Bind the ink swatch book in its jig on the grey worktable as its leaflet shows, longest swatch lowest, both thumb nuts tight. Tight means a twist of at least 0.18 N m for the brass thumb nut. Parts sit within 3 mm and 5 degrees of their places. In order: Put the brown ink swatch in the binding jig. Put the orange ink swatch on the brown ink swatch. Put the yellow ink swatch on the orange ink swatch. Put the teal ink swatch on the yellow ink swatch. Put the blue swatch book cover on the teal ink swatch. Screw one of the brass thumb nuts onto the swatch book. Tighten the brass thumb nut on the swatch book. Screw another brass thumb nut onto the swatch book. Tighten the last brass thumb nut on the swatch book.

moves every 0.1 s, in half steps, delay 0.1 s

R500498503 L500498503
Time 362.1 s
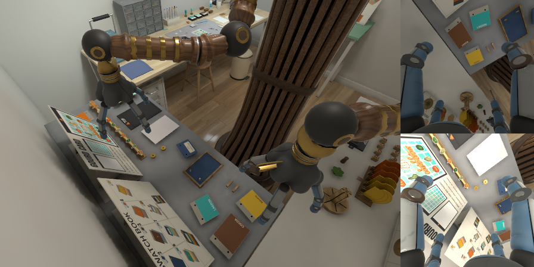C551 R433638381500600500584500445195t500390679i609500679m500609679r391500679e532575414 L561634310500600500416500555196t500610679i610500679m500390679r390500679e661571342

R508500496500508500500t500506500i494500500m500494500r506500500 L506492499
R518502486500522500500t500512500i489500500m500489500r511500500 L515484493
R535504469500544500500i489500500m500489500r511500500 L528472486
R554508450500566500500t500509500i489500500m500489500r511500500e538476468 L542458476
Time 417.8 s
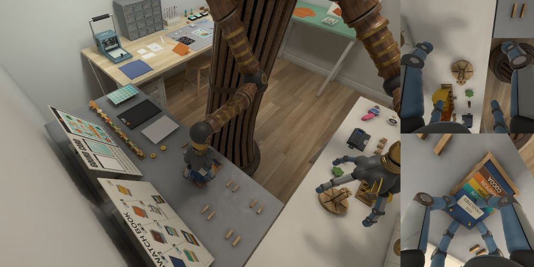C551 R505705360500600500572500430079t500450679i543500677m500549678r457500677e567636443 L639661321500600500400500498196t500610679i610500679m500390679r390500679e697608406

Rt500495500m500506500
Rt500497500
Ri502500500m500502500
hold
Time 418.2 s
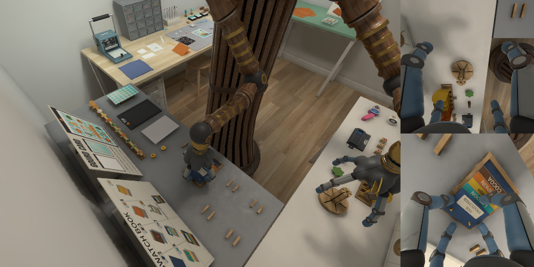C551 R505705360500600500572500430089t500446679i554500679m500554679r446500679e567636443 L639661321500600500400500498196t500610679i610500679m500390679r390500679e697608406

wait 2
R497498503
R494486506500498500500
R487472511500496500500t500503500i497500500m500497500r503500500
R465468525500488500500t500508500i492500500m500492500r509500500
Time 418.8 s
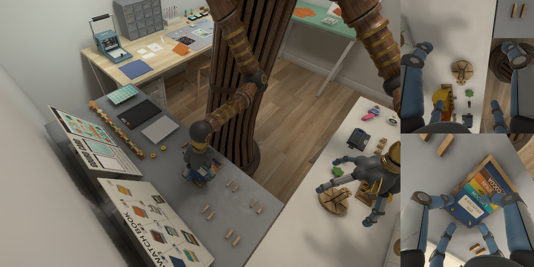C551 R504703361500600500572500431089t500446679i554500679m500554679r446500679e567636444 L639661321500600500400500498196t500610679i610500679m500390679r390500679e697608406

R440470545499478498500t500512500i488500500m500488500r512500500
R423480557499472498500t500512500i488500500m500488500r513500500
R416492562502470499500t500512500i488500500m500488500r513500500
R415498565502470499500t500512500i488500500m500488500r513500500
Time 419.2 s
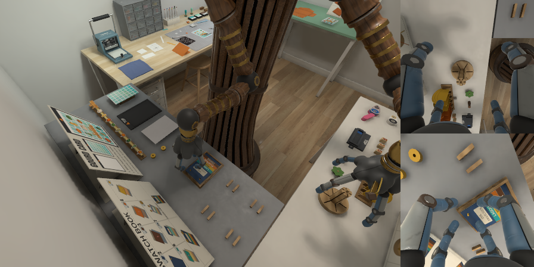C551 R491698371500600499583500445065t500459679i542500679m500543679r458500679e561640447 L639661321500600500400500498196t500610679i610500679m500390679r390500679e697608406

R414500563500470500500t500511500i488500500m500488500r511500500e463520505
R414500563500470500500t500503499i495500498m500495498r505500498e476510487
R415502565502470499500t500501500i498500500m500498500r503500500e479506478
R420506561502472499500t500501500i499500500m500499500r502500500e470512487
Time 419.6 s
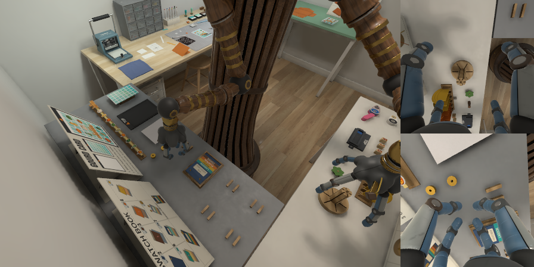C551 R472698385501600499594499466043t500469678i531500678m500532678r470500678e553645449 L639661321500600500400500498196t500610679i610500679m500390679r390500679e697608406

R428510554501474502500t500505499i494500499m500494499r506500499
R450516539501482502500t500501500i498500500m500498500r501500500
R470518523500490500500t500501500i498500499m500498499r502500499
R487512511t500503499i496500498m500496498r504500498
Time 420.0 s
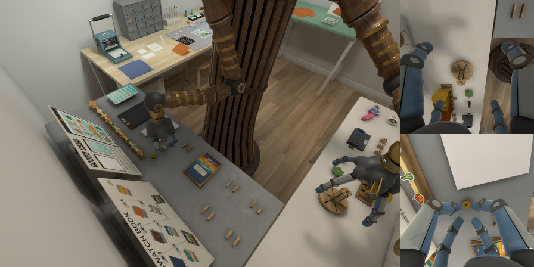C551 R459701395501600500598499482038t500471678i528500678m500529678r473500678e546648449 L639661321500600500400500498196t500610679i610500679m500390679r390500679e697608406

R497504503t500501500i499500500m500499500r501500500
Rt500502499i496500499m500496499r504500499
Rt500498501i502500502m500502502r496500502
R498502501
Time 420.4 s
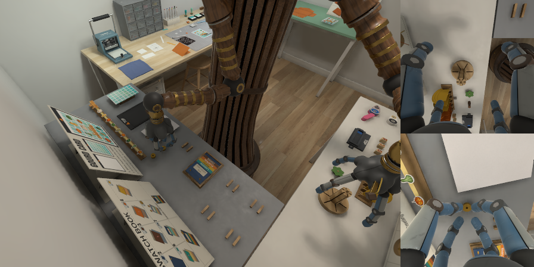C551 R458702396501600500599499483034t500473678i526500677m500526677r475500678e545648449 L639661321500600500400500498196t500610679i610500679m500390679r390500679e697608406

R498516501
R499532503
R499536503501500502500i501500500
R499530503
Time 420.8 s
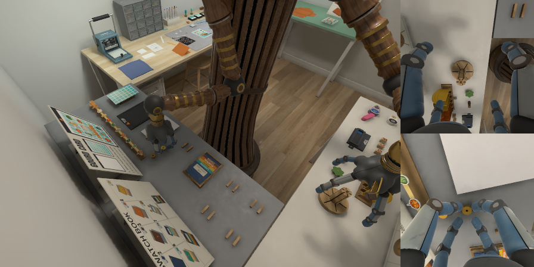C551 R458707396500600500599500483038t500471679i528500679m500528679r472500679e546648449 L639661321500600500400500498196t500610679i610500679m500390679r390500679e697608406

R499516503500500500500
hold
R498500501
Rt500502500i497500500m500497500r503500500
Rt500508500i492500500m500492500r509500500
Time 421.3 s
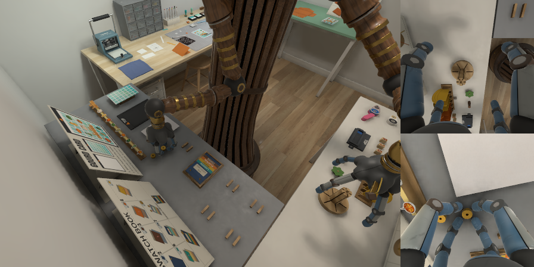C551 R458710396500600500599500483038t500471679i529500679m500528679r471500679e547648449 L639661321500600500400500498196t500610679i610500679m500390679r390500679e697608406

R499500503t500512500i488500500m500489500r512500500
Rt500503499i495500498m500495498r506500498
Rt500501500i498500500m500498500r503500499
Rt500503499i496500498m500496498r505500498
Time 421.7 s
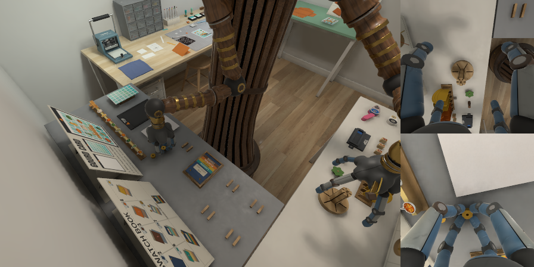C551 R458710396500600500599500483023t500479679i521500679m500521679r479500679e547648449 L639661321500600500400500498196t500610679i610500679m500390679r390500679e697608406

Rt500507498i491500497m500491497r510500496
Rt500509496i487500494m500487494r514500494
Ri487500493r513500493
Rt500508496
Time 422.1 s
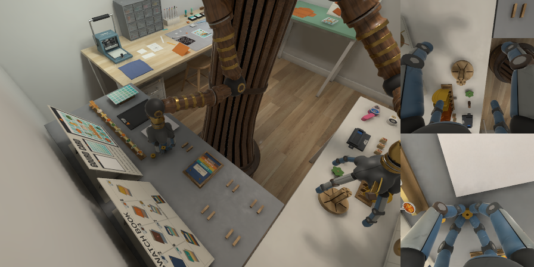C551 R458710396500600500599500483020t500480679i520500679m500520679r481500679e547648449 L639661321500600500400500498196t500610679i610500679m500390679r390500679e697608406

Rm499488494
Ri488501494
hold
R498498501
R500484500
R507466495500496500500
R524450479500486500500
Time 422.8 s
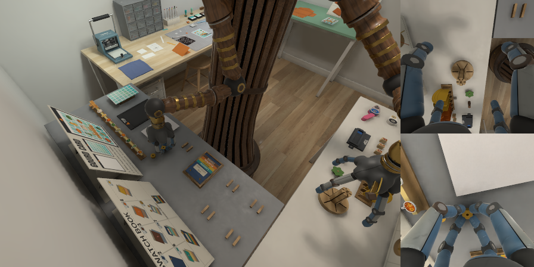C551 R458708395500600500599500483019t500481679i520500679m500520679r481500679e547648449 L639661321500600500400500498196t500610679i610500679m500390679r390500679e697608406

R545446460500476500500
R565462445500468500500e495504517
R578482434499462498500
R582494428499460498500
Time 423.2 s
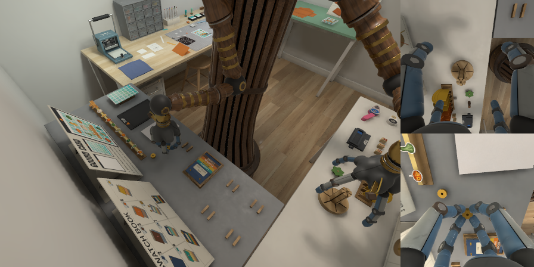C551 R468698387499600500600501500019t500481679i520500679m500520679r481500679e547648451 L639661321500600500400500498196t500610679i610500679m500390679r390500679e697608406

R582498428499458498500
R579500431499460498500
R571502438499464498500
R553502453499472498500
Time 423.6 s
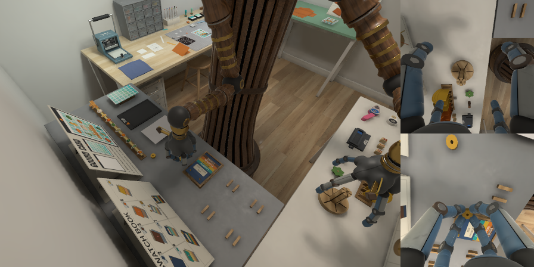C551 R486697370499600501595500531019t500481679i520500679m500520679r481500679e544649454 L639661321500600500400500498196t500610679i610500679m500390679r390500679e697608406

R532502471497482499500
R512502487
hold
hold
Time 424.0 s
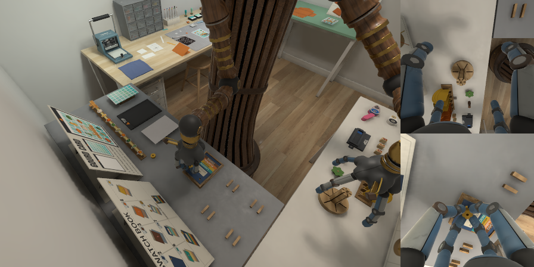C551 R495698363499600501589500545019t500481679i520500679m500520679r481500679e541650453 L639661321500600500400500498196t500610679i610500679m500390679r390500679e697608406

R499500503499500498500
hold
R498508501
R497518499
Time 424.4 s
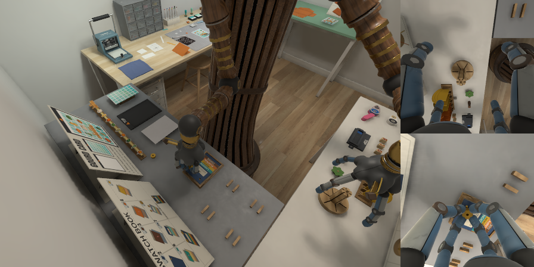C551 R495698363500600500589500545019t500481679i520500679m500520679r481500679e541650453 L639661321500600500400500498196t500610679i610500679m500390679r390500679e697608406

R498522501i488502494m498488494r512498493
R499518503
R499512503
R499508503
